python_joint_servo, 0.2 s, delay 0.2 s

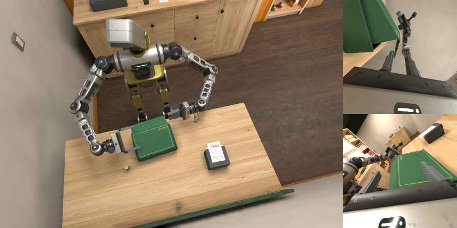R joints 69 43 -70 68 -23 76 -62, 511 -120 172, -14 98 -12, 89 7 -45, 109. L joints 25 52 -33 107 141 -50 -7, 420 101 145, 12 -99 1, -27 -3 96, 31. Torso joints 380. Base. Camera 873 43 1132, -43 6 -90, 23 97 -4
right.servo_j([1.205, 0.759, -1.220, 1.183, -0.399, 1.334, -1.090])
right.gripper.move(0.109)
left.servo_j([0.434, 0.912, -0.569, 1.863, 2.466, -0.874, -0.116])
left.gripper.move(0.031)
torso.move(0.380)
base.move(0.000, 0.000, 0.000)

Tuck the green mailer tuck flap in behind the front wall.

left.servo_j([0.437, 0.822, -0.606, 1.863, 2.377, -0.831, -0.194])
